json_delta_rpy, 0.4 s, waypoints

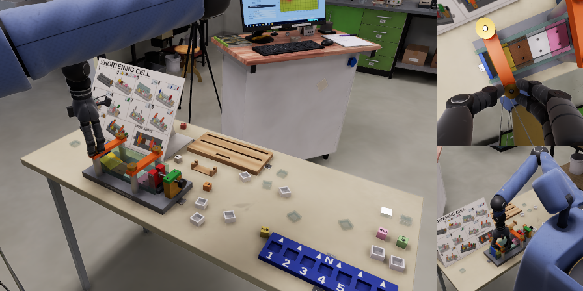R 515 -68 136, -2 -3 -100, -46 -89 3, 19, tips 0 -21 175, 15 20 177, -15 21 177. Base. Camera -103 -864 727, 75 40 -53, 48 -88 2

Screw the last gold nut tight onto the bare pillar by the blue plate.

{"arm": {"position": {"x": 0.3, "y": -0.6, "z": 0.9}, "rotation": {"roll": -0.1, "pitch": -0.3, "yaw": -45.9}, "grip": 0.03, "thumb": {"thumb_x": 0.0, "thumb_y": 9.2, "thumb_z": -3.4}, "index": {"index_x": 0.0, "index_y": -7.2, "index_z": -2.3}, "middle": {"middle_x": 0.0, "middle_y": -8.1, "middle_z": -2.8}}}
